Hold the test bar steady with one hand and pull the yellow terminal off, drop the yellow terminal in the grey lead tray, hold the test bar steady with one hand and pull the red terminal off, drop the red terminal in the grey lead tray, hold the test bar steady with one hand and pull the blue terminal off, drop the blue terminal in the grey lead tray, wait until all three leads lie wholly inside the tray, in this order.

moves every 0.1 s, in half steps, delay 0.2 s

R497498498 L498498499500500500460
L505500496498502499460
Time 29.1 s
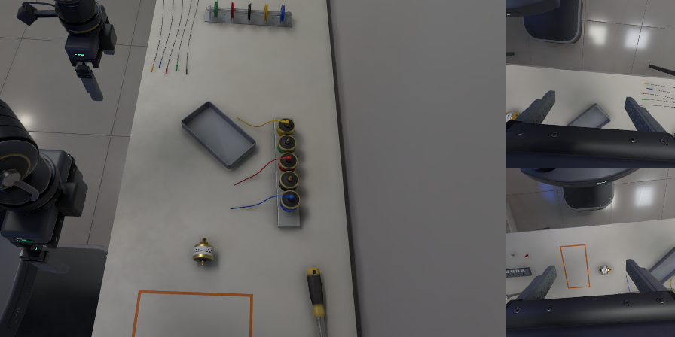C562 R444642296500600500502500600110e386591244 L434664385500600500501500600110e357594375

L515502493498504496460
L534508487496510492500
L558512479494518488500
R498500499 L579518474490524483470
L589520469489526480500
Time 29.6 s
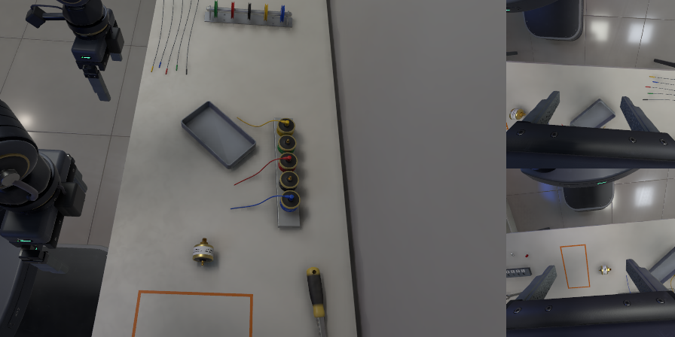C562 R444642296500600500502500600110e386591244 L440665383503600497507503600089e360594376

L593520467488528479500
L596520464489530478500
L596520467489528478500
L593518467488528479500
L594520466488528479500
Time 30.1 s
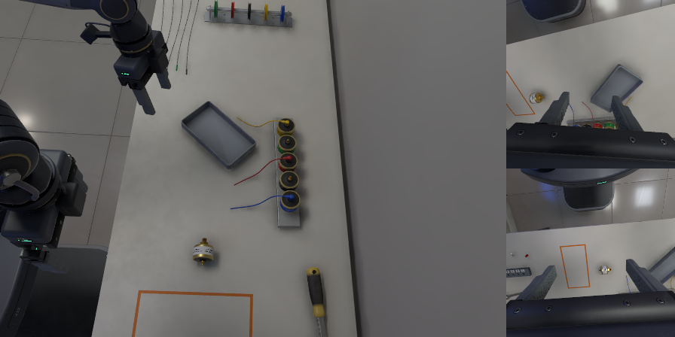C562 R444642296500600500502500600110e386591244 L464671375518597484533509594066e376595378

L594520466488528479500
L594518466489528478500
L594518466487528476500
L593518465486528478500
L592518466488528479500
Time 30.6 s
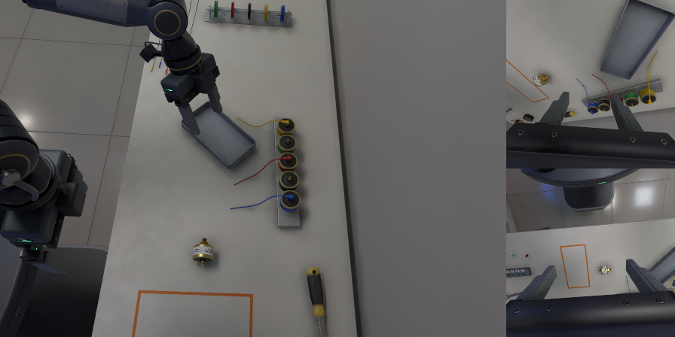C562 R444642296500600500502500600110e386591244 L493677365530589466560511579066e400604382

L594518466488528479500
L593520467489528478500
L593530465488528479500
L589542467489526480500
L582552469490522483500
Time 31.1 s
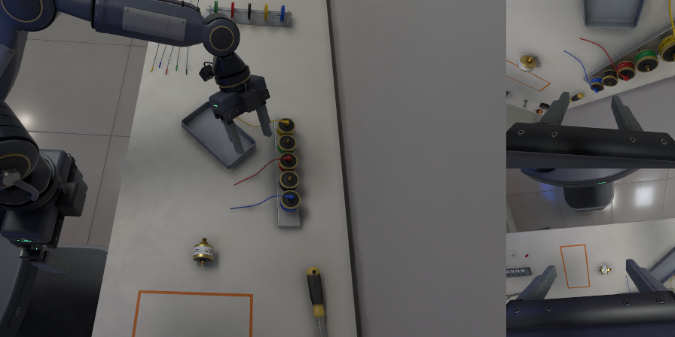C562 R444642296500600500502500600110e385591244 L515683357533580450578507562066e417617384

L569554475493516485500
L553544480494512488500
L532528488496508492500
L515514493
hold
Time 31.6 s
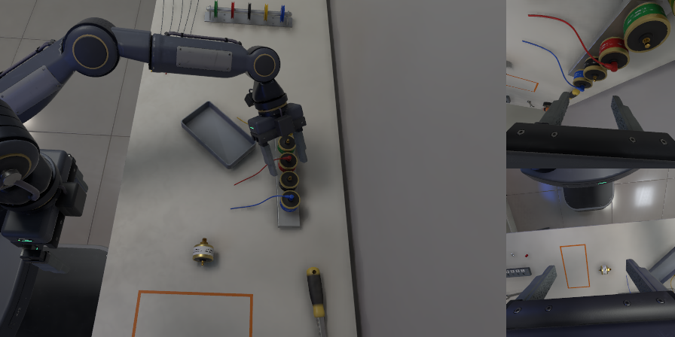C562 R444642296500600500502500600110e385591244 L534695351533571438588501548066e436641382

hold
hold
L498498499
L498500499500500500494
L497510498
L495524497
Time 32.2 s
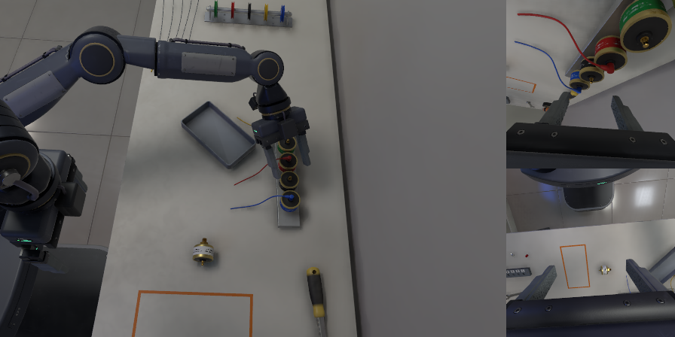C562 R444642296500600500502500600110e385591244 L535697351533571437588500547066e438645381

L496542492
L500552490
L501546488
L500528493
L499510497
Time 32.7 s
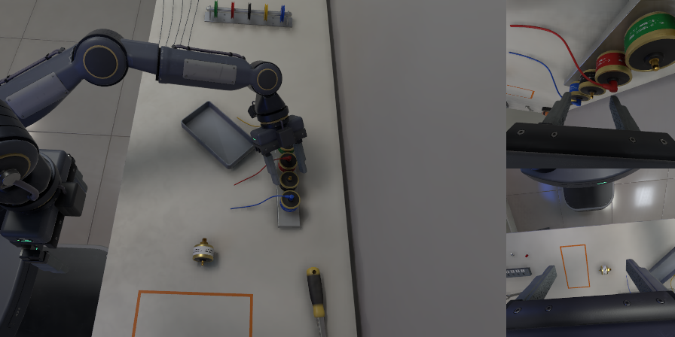C562 R444642296500600500502500600110e385591244 L535707349533571437588501547060e439649381

hold
hold
L497498498501500498460
L497498498501500498460
L498498499500500500460
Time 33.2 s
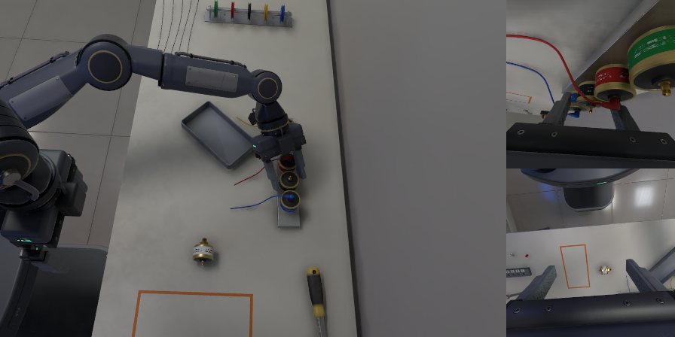C562 R444642296500600500502500600110e385591244 L535709349533571437588500547060e440650381

L498498499500500500460
L497498498500500500460
L497498498500500500490
L497498498500500500490
L497498498500500500490
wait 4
L493496493500502500500
L488494489500504500500
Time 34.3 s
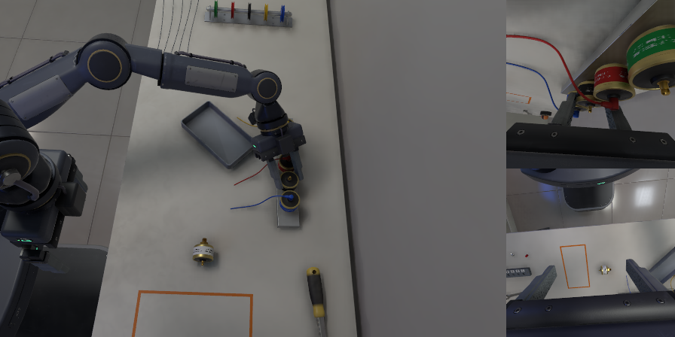C562 R444642296500600500502500600110e385591244 L535709349533571438588500547044e439650381

L483492486500510500500
L477492484500516500500
L474492482498522499500
L470492479498526499500
L473492479498524499500
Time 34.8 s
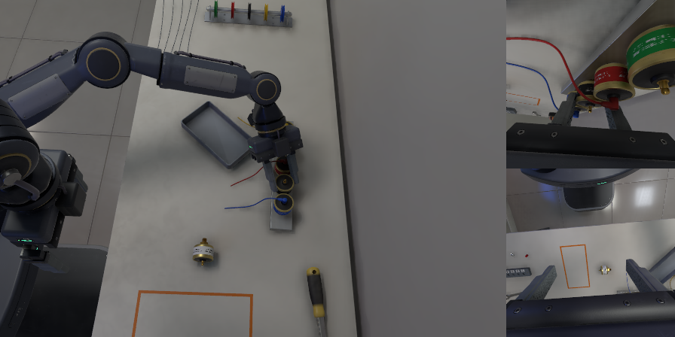C562 R444642296500600500502500600110e385591244 L532709346528571435592500539044e439649382

L476492481498520499500
L484496489500512500500
L490498493500506500516
L495500497
hold
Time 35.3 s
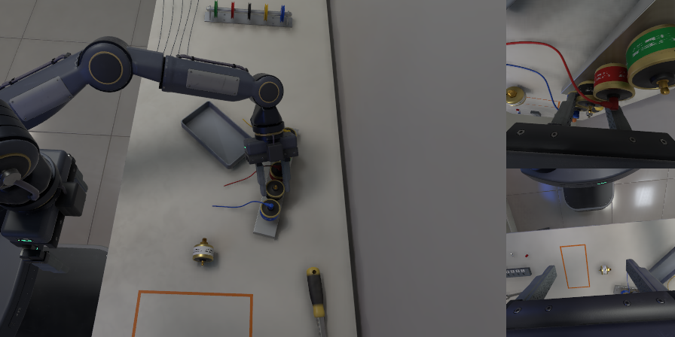C562 R444642296500600500502500600110e385591244 L527709343516571432597500523044e440650380

hold
hold
L496500499
hold
hold
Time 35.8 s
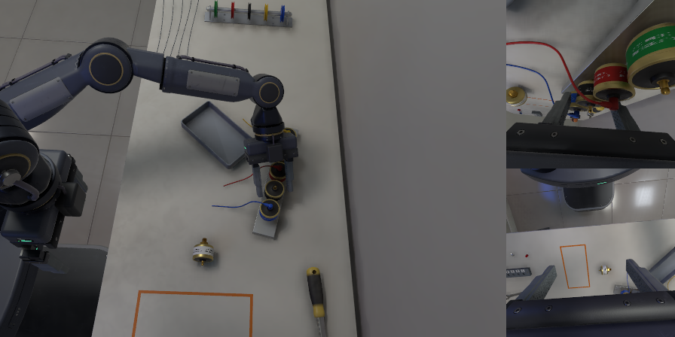C562 R444642296500600500502500600110e385591244 L526710342516571431597500523060e440651380

hold
hold
hold
L497496498
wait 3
R506502502502498497460 L496486502
R518508510505492493460 L495470507500500500462
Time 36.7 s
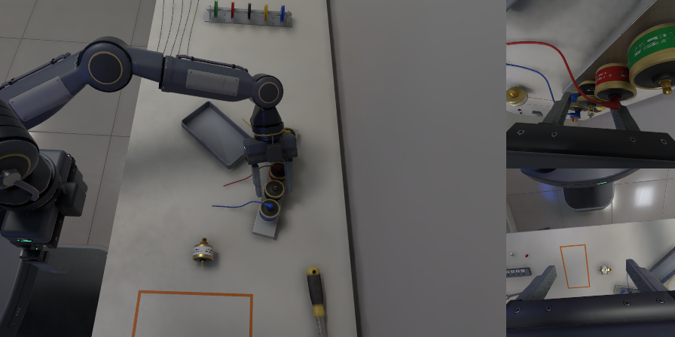C562 R444642296500600500502500600110e385591244 L526709342516571431597500523060e440650381

R534518518508486488460 L497448518500496500500
R551526528509482484500 L501436527502488501500
R564530534512478479469 L505450538505478503500
R568532540513474477500 L510476546507468507500
R570534539516472477500 L512490550507464507500
